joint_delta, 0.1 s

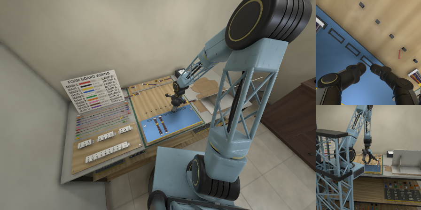R joints 3 30 20 127 -23 27 56, 546 121 60, -2 0 -100, 93 -36 -2, 8, tips 0 -17 176, 30 125 157, 0 14 178, -30 125 157. Torso joints 487. Base. Head 7 54. Camera 13 212 827, 59 7 -81, 12 -99 0

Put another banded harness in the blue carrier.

R573527532454461529345501t500501500i500500500m500500500r500500500 B500500500
